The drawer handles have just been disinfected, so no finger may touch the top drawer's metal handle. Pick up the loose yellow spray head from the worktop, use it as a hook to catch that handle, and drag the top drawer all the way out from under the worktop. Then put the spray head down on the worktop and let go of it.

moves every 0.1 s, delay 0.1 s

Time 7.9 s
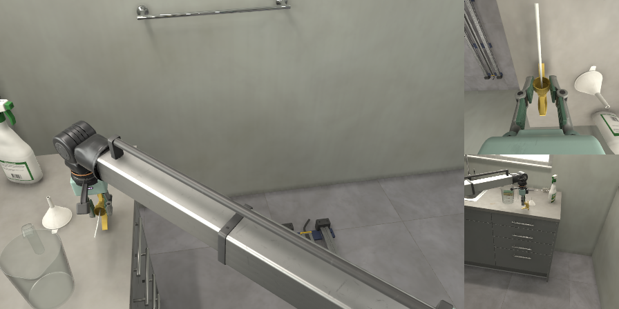C539 R416683428498600508401499484029e438627409

R545484512515490519500
R553488514518488523500
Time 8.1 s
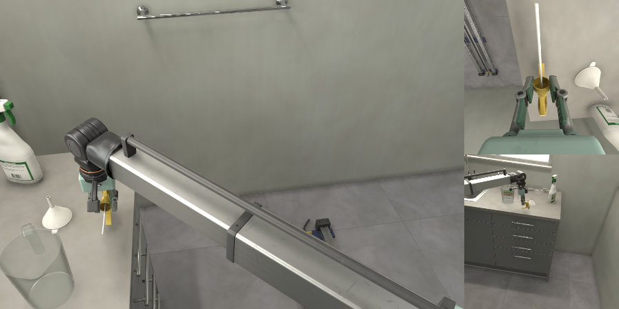C539 R421679430489599513402492479029e447625407

R556496514520486526500
R555504514521485528500
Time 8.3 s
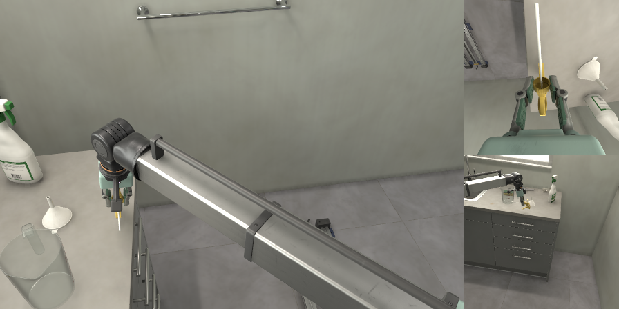C539 R429677432476595521406482472029e462625405

R551513512521485529500
R547519511521485529500
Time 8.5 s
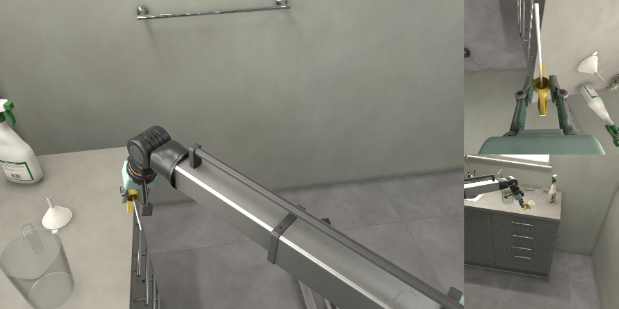C539 R438677434460587528412472461029e480629402

R542524510521486528500
R538526510521487527500
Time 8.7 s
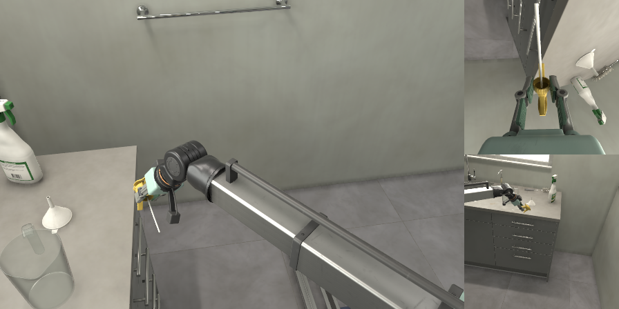C539 R446680436443575533422463450029e496638400

R531527509519488525500
R523526507518490522500
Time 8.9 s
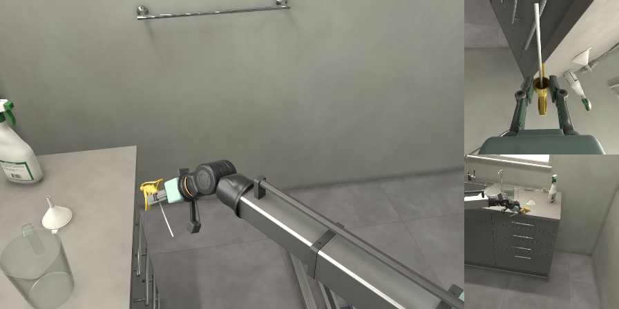C539 R452685438429561535433457439029e509648400

R517526506516490520500
R512528504515491519500
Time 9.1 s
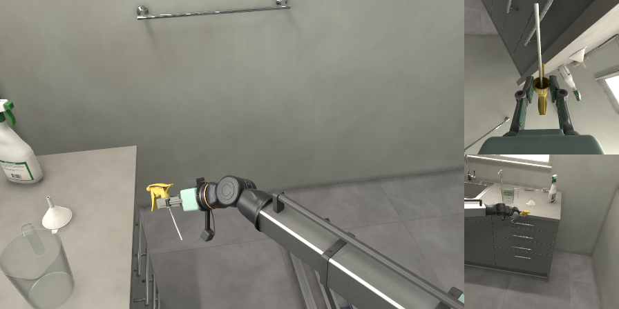C539 R456689439419547535443455431029e518659400

R508530504515490520500
R505531503515490520500
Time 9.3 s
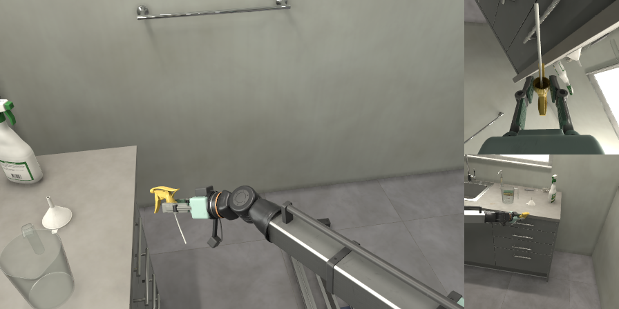C539 R458694440413535534452455424029e524669401

R503535503517488523500
R502540503520487526500
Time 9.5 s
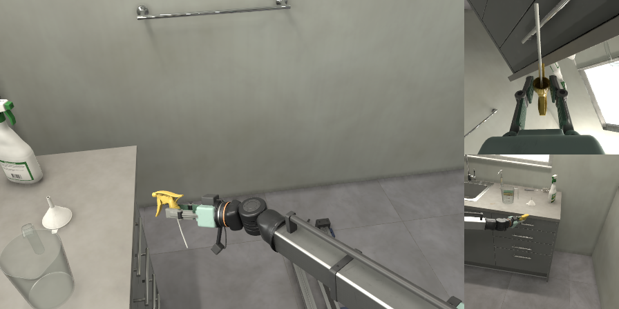C539 R459699440408523531462457418029e527680403

R503543503521487528500
R503544503522487529500
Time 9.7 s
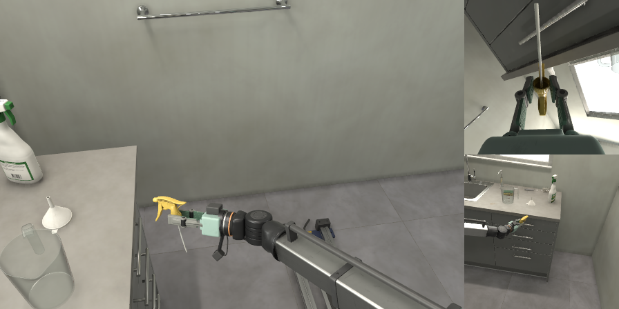C539 R460706440403507525474461412029e529694407

R502542502521487528500
R499539501520487527500
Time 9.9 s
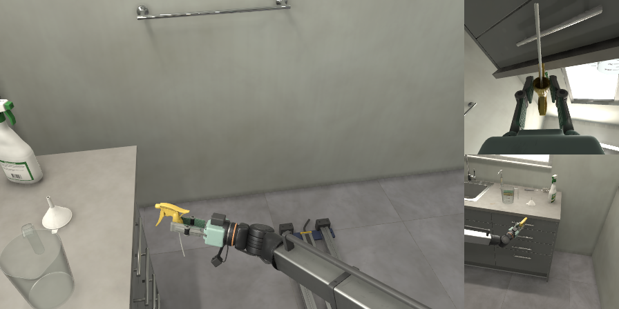C539 R460713441402488517487468406029e529710412

R495534499518488524500
R491528497516489521500
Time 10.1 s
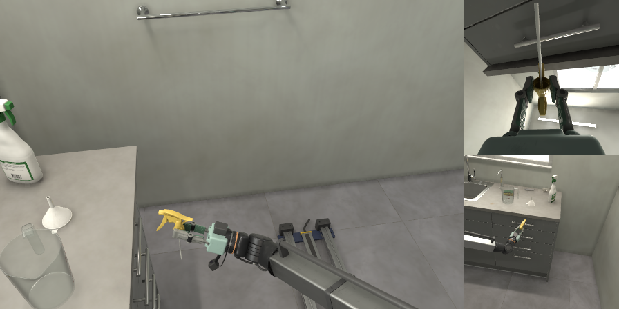C539 R460720441404472508498478402029e527725418

R489522497513491517500
R489517497511492514500
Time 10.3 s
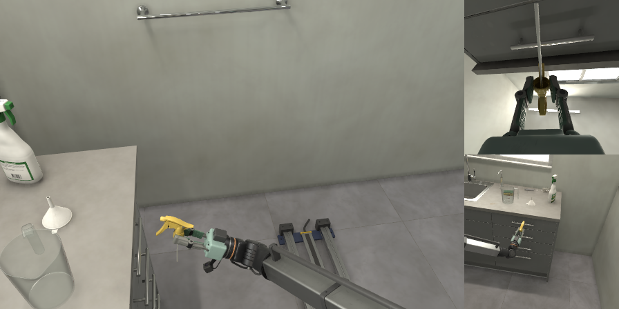C539 R459725441409459499507488401029e523736423

R492512498508495510500
R494507499505496506500
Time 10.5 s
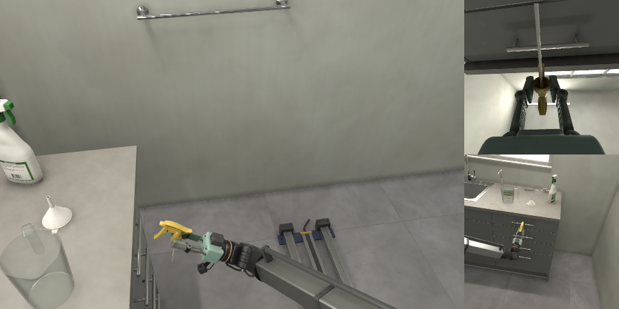C539 R457728440413452492512495401029e519743427

R497503499
R498501500501499501500
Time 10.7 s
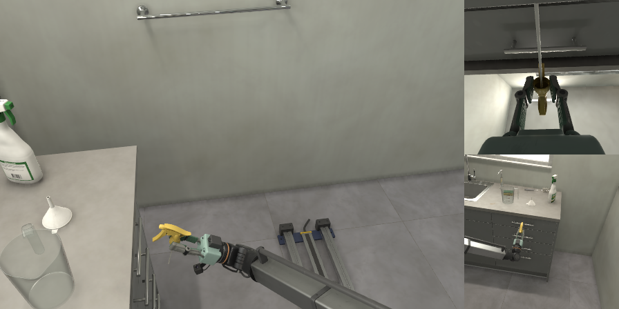C539 R456730440415448488515499401029e517747429

hold
R500500500
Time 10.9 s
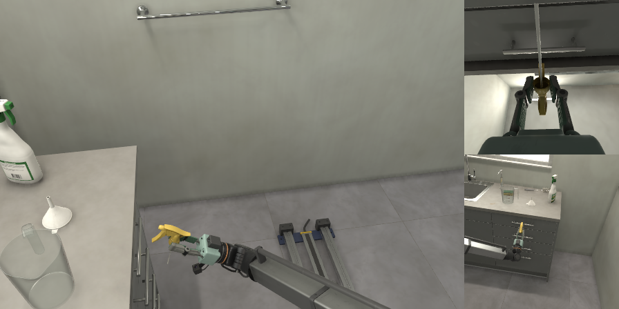C539 R455730440416447487516500401029e516747430

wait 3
R497498499
R492495498500500501500
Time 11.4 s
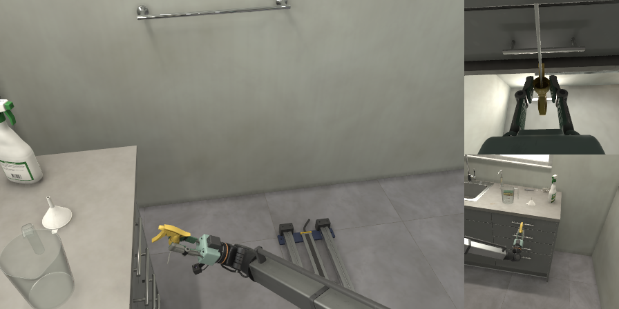C539 R455730440416447487516500401029e516747430

R484491495
R477488493499500501500
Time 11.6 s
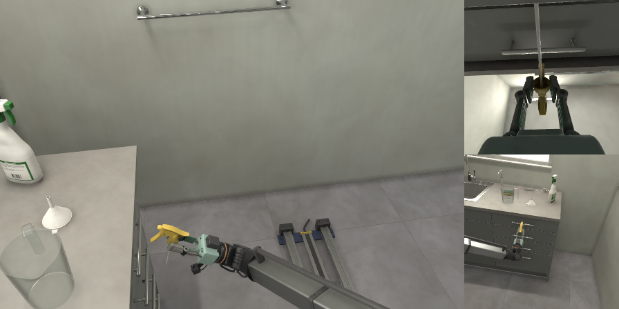C539 R454729439416447487516500401029e515747430

R474490492499500501500
R473496492
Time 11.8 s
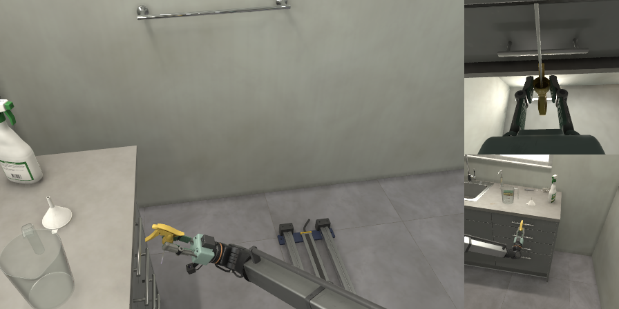C539 R450727438417446487516500401029e512746429

R476505494500501499500
R478511496500501496500
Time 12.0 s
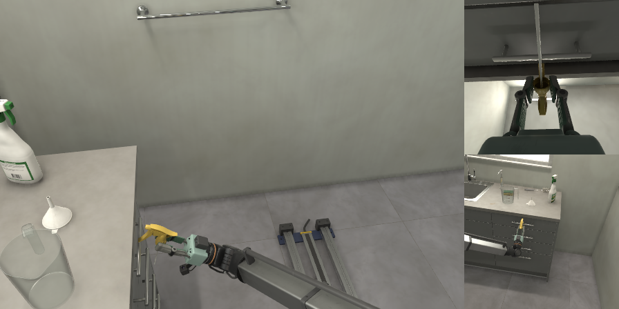C539 R446726437417446487516500401029e508745427

R482512497501500490500
R485510498502500485500
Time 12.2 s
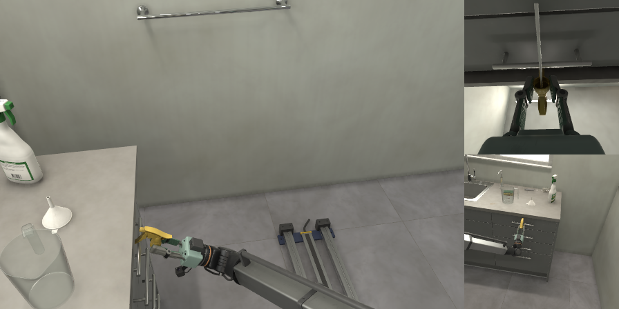C539 R442728436415448488515499401029e505746426

R491505499503500480500
R496501499503500477500
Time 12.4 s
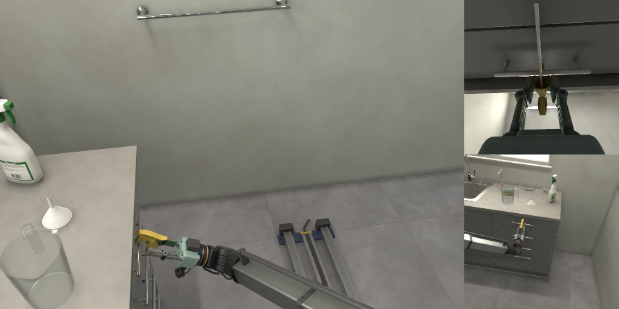C539 R440730436413453487515499401029e504744426

R500499500504500475500
R502499500504500475500
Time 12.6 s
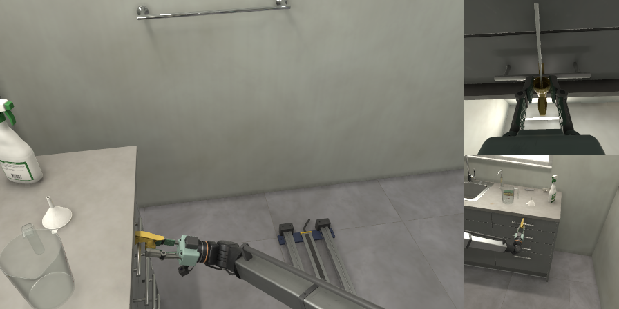C539 R439730436406468486515499401029e506739426

R502499500504500475500
R502498501503500475500
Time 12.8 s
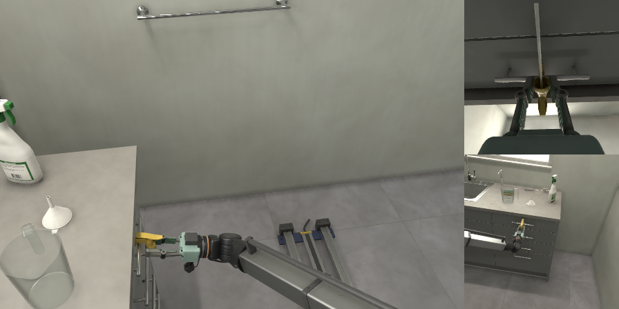C539 R439730435403482485515500401029e508731426

R503497501503500475500
R504495501503501475500
